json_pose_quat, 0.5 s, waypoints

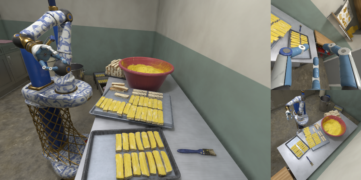R 265 -229 1276, 95 -14 -27, -8 -97 23, 46, tips 0 -31 146, 27 15 147, -27 15 147. Base. Camera 763 -746 1489, -19 86 -47, 96 25 7
{"arm": {"position": [0.265, -0.229, 1.276], "rotation": [0.116, 0.796, 0.035, 0.594], "gripper": 0.046, "thumb": [0.000, -0.031, 0.146], "index": [0.027, 0.015, 0.147], "middle": [-0.027, 0.015, 0.147]}, "base": [0.000, 0.000, 0.000]}

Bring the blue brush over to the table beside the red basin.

{"arm": {"position": [0.265, -0.231, 1.276], "index": [0.027, 0.016, 0.147], "middle": [-0.027, 0.016, 0.147]}, "base": [0.049, -0.138, 0.110]}
